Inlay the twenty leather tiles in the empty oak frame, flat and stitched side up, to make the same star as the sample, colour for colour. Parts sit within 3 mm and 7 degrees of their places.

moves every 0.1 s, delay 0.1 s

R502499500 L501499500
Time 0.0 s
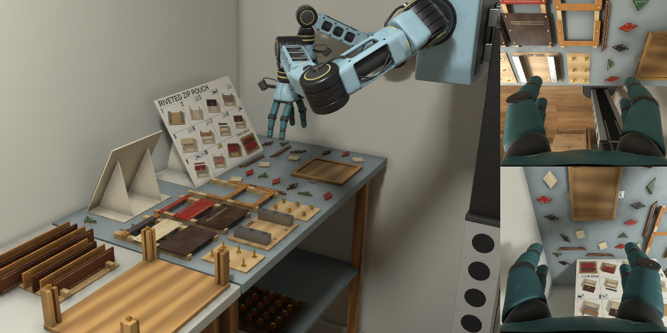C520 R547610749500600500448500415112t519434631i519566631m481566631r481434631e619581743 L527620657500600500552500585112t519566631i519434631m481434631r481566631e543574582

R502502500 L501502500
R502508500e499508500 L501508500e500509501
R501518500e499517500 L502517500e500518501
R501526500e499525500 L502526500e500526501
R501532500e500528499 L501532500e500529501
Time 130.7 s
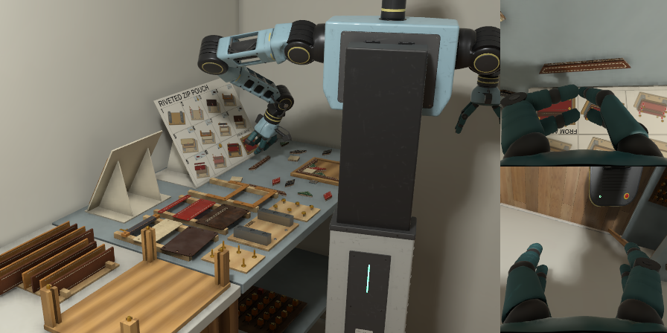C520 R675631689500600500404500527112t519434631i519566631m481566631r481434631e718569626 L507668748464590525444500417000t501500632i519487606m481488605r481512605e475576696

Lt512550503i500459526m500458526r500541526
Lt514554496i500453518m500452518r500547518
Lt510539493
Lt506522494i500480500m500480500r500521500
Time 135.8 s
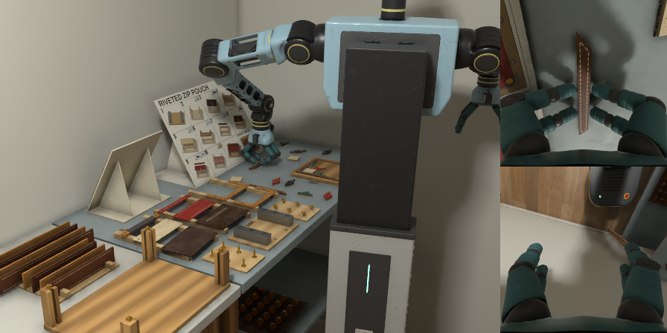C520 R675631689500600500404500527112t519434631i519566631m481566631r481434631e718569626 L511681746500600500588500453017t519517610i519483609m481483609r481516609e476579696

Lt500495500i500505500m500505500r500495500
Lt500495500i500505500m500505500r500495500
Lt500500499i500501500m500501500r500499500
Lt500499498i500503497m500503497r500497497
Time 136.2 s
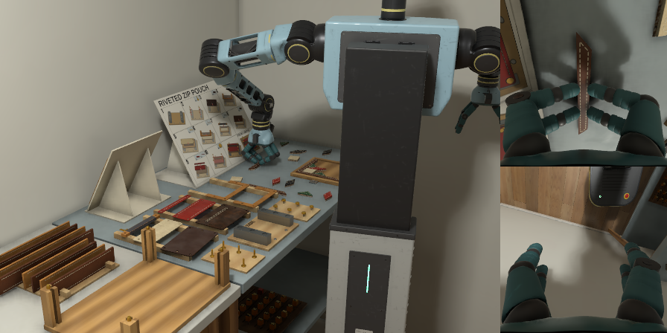C520 R675631689500600500404500527112t519434631i519566631m481566631r481434631e718569626 L511680746500600500588500453006t519511609i519488609m481488609r481511609e476579696

L500499499t500497498i500505497m500505497r500495497
L500495499i500506497
L505488499500504500500t500496499i500506497m500506497r500494497
L513482498500510500500t500496498r500493496
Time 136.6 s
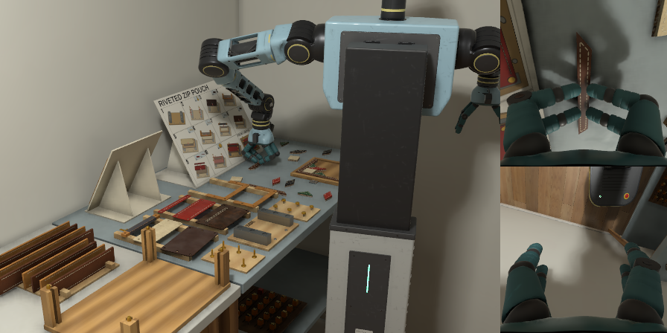C520 R675631689500600500404500527112t519434631i519566631m481566631r481434631e718569626 L511679746500600500588500452005t519511609i519489609m481489609r481511609e476578696

L526479497500519500500t500495497i500507495m500507495r500493495
L538479496500527500500i500508495m500508495r500492495
L549483495500535500500t500495496i500508494r500492494
L556489494500541500500e513516516
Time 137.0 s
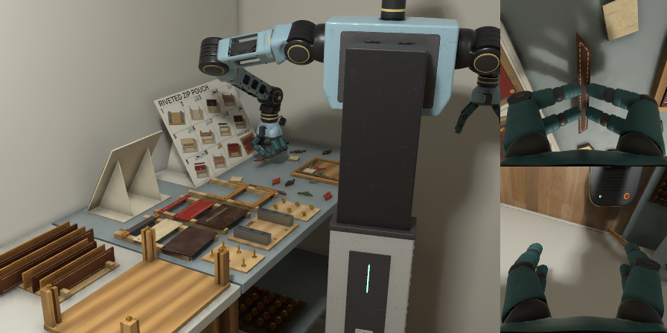C520 R675631689500600500404500527112t519434631i519566631m481566631r481434631e718569626 L520673745500600500575500434005t519511609i519489609m481489609r481511609e476578696

L561495493500545500500
L563498493500546499500
L563499493500546499500
L564499494500546499500
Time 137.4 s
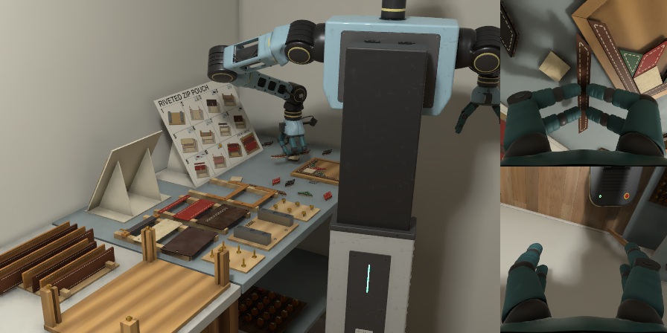C520 R675631689500600500404500527112t519434631i519566631m481566631r481434631e718569626 L540672743500600500532500405005t519511608i519489609m481489609r481510609e481584702

L563500493500546500500
L563500494500546500500
L558503494500543500500
L549509495500536499500
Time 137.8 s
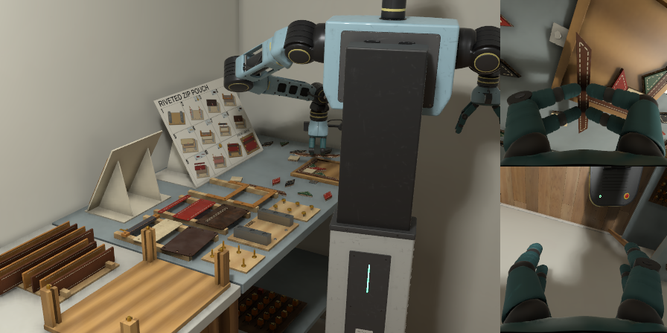C520 R675631689500600500404500527112t519434631i519566631m481566631r481434631e718569626 L561672741500600500479500402005t519510608i519489609m481489609r481510609e493594710

L537512495500527499500
L524510496501518499500
L513506498501510500500
hold
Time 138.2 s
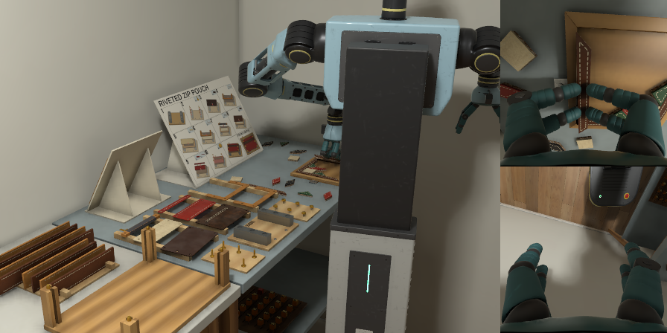C520 R675631689500600500404500527112t519434631i519566631m481566631r481434631e718569626 L574676740500600500449500414005t519510608i519489609m481489609r481510609e504599716

L501501499
L500500499500501499500
hold
hold
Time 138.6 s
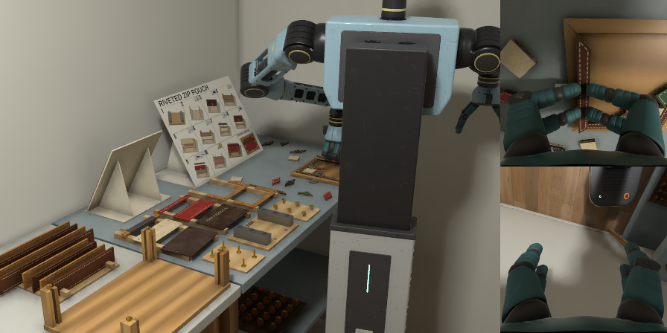C520 R675631689500600500404500527112t519434631i519566631m481566631r481434631e718569626 L575676739500600500448500415005t519510608i519489609m481489609r481510609e505600716

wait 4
L499500500500499501500t500495497i500509494m500509494r500492495
L498501500
L499503499
L499505499
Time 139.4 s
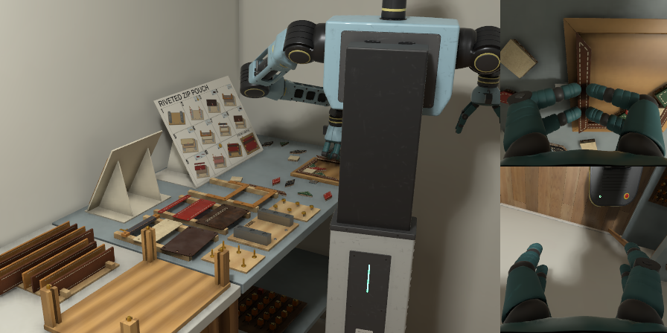C520 R675631689500600500404500527112t519434631i519566631m481566631r481434631e718569626 L574676740500600500448500415005t519511609i519489609m481489609r481510609e505600716

L499506500501500500500
L499506500
L500505500
hold
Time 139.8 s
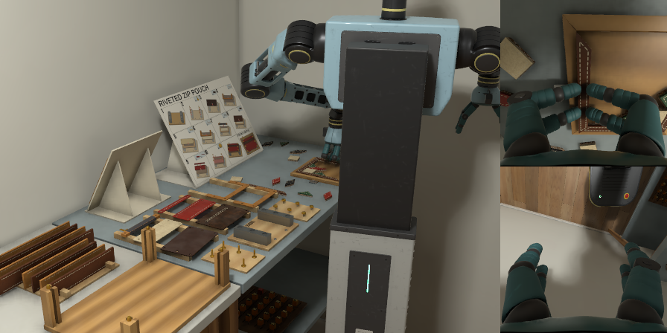C520 R675631689500600500404500527112t519434631i519566631m481566631r481434631e718569626 L574678740500600501448500414005t519511609i519489609m481489609r481511609e505600716

hold
hold
L499499499t500496497i500507495m500507495r500494496
L499498499t500499499i500502498m500502498r500498498
L499497499t500501500i500499500m500499500r500501500
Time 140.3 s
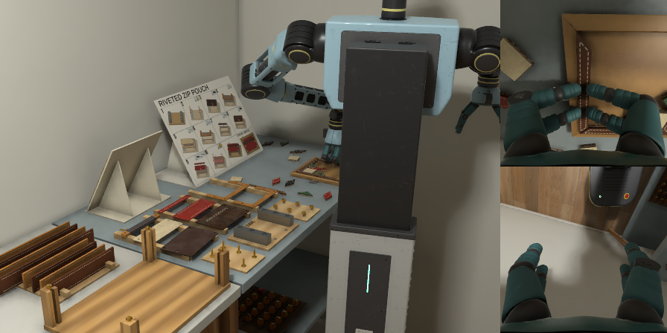C520 R675631689500600500404500527112t519434631i519566631m481566631r481434631e718569626 L574679740500600501448500415005t519511609i519489609m481489609r481511609e506600716

L499497499t500504500i500496500m500496500r500504500
L499494499t500506500i500494500m500494500r500506500
L498491500t500514502i500485502m500485502r500515502
L492486503500499500500t500514503i500486503m500486503r500514503
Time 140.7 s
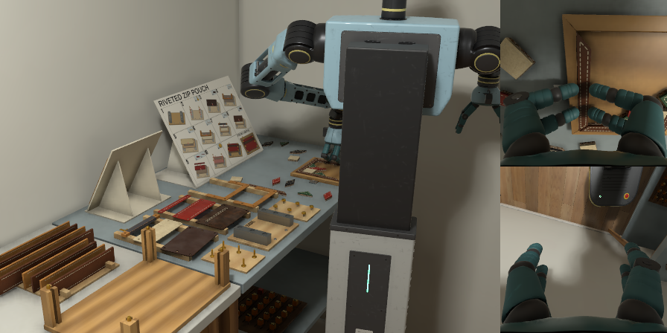C520 R675631689500600500404500527112t519434631i519566631m481566631r481434631e718569626 L574677740500600501448500414013t519515609i519485609m481485609r481515609e505600716

L483485508500499501500
L470488514501498502500m500494501r500506501
L459493519501497503500
L450497523501496503500
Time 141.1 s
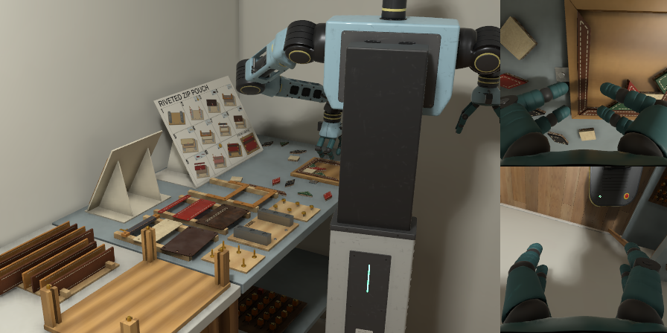C520 R675631689500600500404500527112t519434631i519566631m481566631r481434631e718569626 L568673743498600501450500414038t519527612i519473612m481473612r481527612e501597716

L445499525502496503500
L443500526502496503500
L444500526502496504500
L450500523501496503500
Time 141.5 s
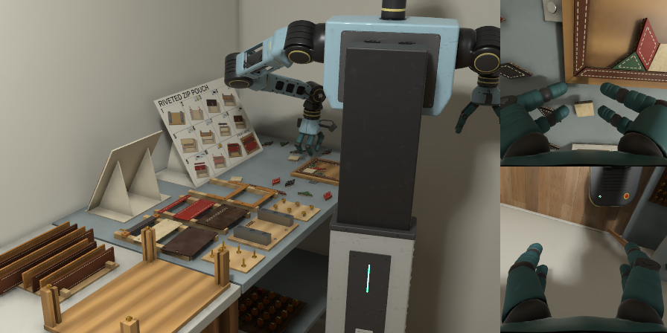C520 R675631689500600500404500527112t519434631i519566631m481566631r481434631e718569626 L550673752495600503454500411038t519527612i519473612m481472612r481528612e493591712

L459501519501497503500
L471503513501498502500
L482504507
L491503503
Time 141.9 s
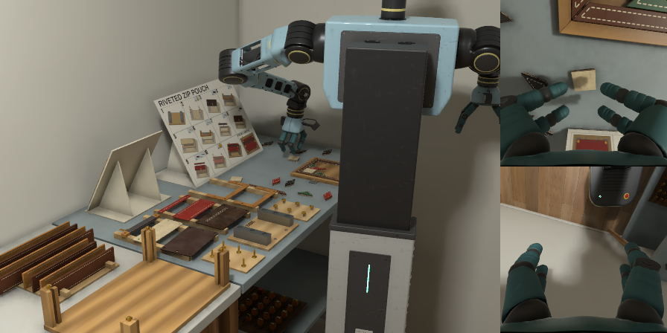C520 R675631689500600500404500527112t519434631i519566631m481566631r481434631e718569626 L537673758492600503456500410038t519527612i519473612m481472612r481528612e489588710

hold
hold
L500499499
hold
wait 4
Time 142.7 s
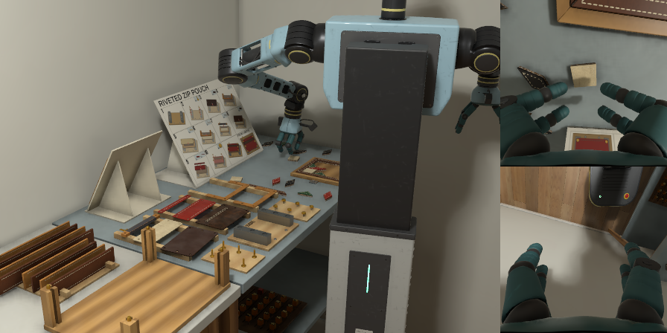C520 R675631689500600500404500527112t519434631i519566631m481566631r481434631e718569626 L535674759492600504457500410038t519527612i519473612m481472612r481528612e488588710

L500503498500495500500t500499499i500501499m500502499r500498499
L499507497500492500500t500496499i500505498m500505498r500495498
L499511497500491500500t500499499i500501499m500502499r500498499
L499512497501492500500t500497499i500505498m500505498r500495498
L499511498t500500499i500500499m500501499r500499499
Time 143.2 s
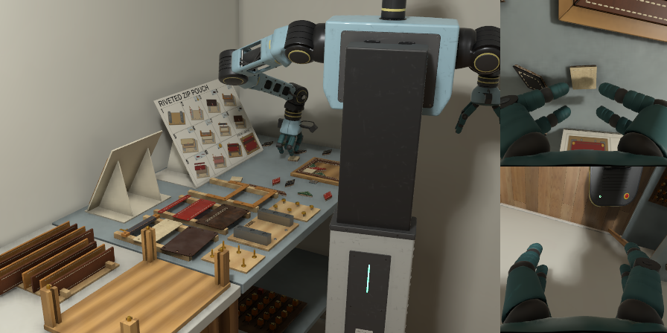C520 R675631689500600500404500527112t519434631i519566631m481566631r481434631e718569626 L535677758491600503464500407034t519525611i519475611m481475611r481525611e489589710

L500509498t500497499i500504498m500504498r500496498
L500507499t500501500i500498500m500497500r500503500
hold
hold
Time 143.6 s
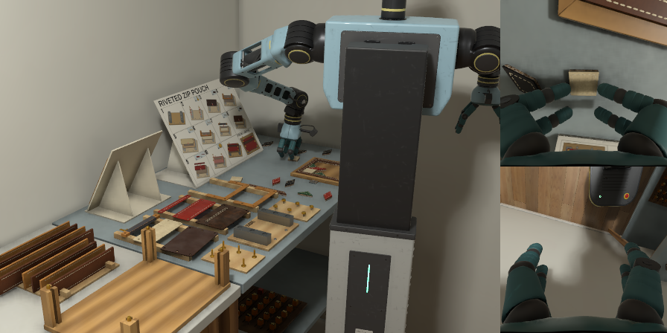C520 R675631689500600500404500527112t519434631i519566631m481566631r481434631e718569626 L535679758491600503467500406030t519524610i519477609m481478609r481522609e490590710

hold
Li500499500
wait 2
Lt500497499i500504499m500504499r500496499
hold
Lt500497499r500496499
